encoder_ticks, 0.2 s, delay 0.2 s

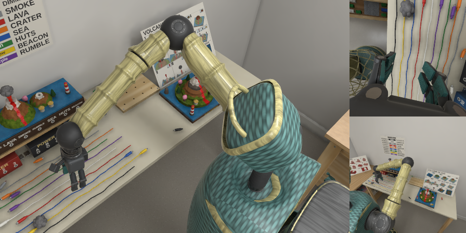R joints 117 7 67 106 110 60 17, 595 217 117, 4 11 -99, 96 -29 0, 68. Torso joints 580. Base. Camera -32 503 1204, 38 -53 -76, -76 -64 6
3375,2129,2813,3252,3302,2725,2237,68,580,0,0,2048

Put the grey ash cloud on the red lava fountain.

3340,2013,2832,3137,3304,2720,2251,68,580,0,0,2048
